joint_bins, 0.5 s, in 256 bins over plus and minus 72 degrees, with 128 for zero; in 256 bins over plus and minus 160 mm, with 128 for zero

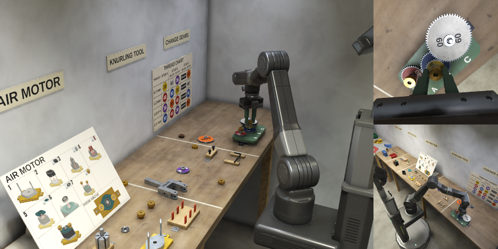R joints 49 46 60 0 74 -8, 410 -502 85, 0 0 -100, -65 -76 0, 27. Torso joints 392. Base. Camera -173 1366 836, 42 -83 -37, -89 -45 1

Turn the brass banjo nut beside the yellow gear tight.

128 128 128 128 128 225 0 128 128 128 128
